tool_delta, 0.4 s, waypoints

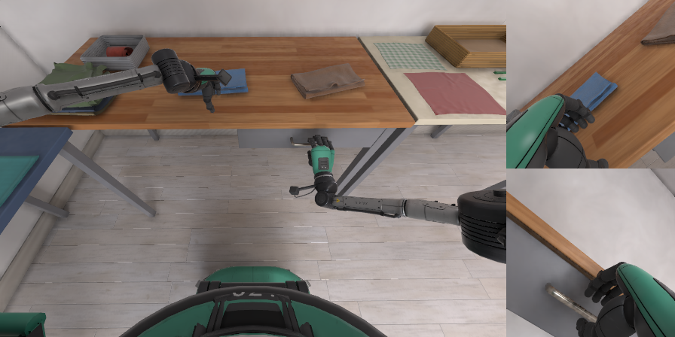R 218 545 453, 1 51 86, -1 -86 51, 32, tips 15 24 124, 21 71 125, 4 70 125, -13 71 122, -28 74 109. L -124 373 504, 7 98 20, -12 21 -97, 54, tips 15 -12 125, 21 -81 125, 4 -81 125, -13 -82 122, -27 -84 109. Base. Head 0 49. Camera 1267, 0 84 55, 100 0 0

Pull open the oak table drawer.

R500500503500501500501t500499500i500500500m500500500r500500500l500501500 L500500499500500500501t500500500i500499500m500500500r500499500l499501500 B500500500 E499499
